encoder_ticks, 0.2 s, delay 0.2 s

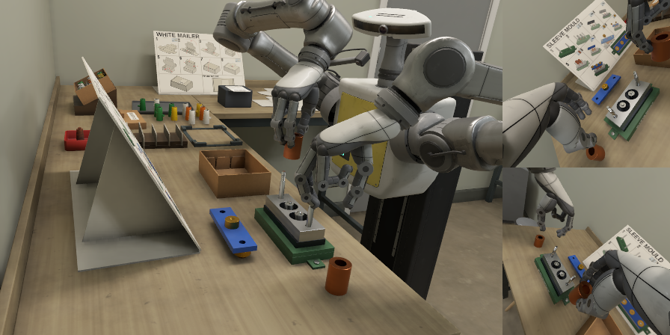R joints 116 23 -64 92 -99 84 -109, 458 204 160, 2 2 -100, 90 44 3, 26, tips 15 29 134, 26 71 136, 6 70 135, -11 46 60. L joints -20 110 41 120 109 -61 14, 508 416 131, -1 -1 -100, -91 41 0, 36, tips 14 -25 134, 25 -78 135, 7 -78 135, -11 -43 71. Torso joints 496. Base. Camera 882 892 388, -41 -84 -35, -91 41 8
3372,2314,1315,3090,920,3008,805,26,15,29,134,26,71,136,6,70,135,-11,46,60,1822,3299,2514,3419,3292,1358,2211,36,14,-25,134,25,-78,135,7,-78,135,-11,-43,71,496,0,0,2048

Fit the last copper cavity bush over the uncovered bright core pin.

3395,2222,1291,2955,860,2958,776,11,13,45,130,24,62,133,6,64,133,-11,46,60,1814,3275,2485,3336,3374,1348,1984,41,14,-22,134,25,-79,136,7,-79,136,-11,-43,71,496,0,0,2048
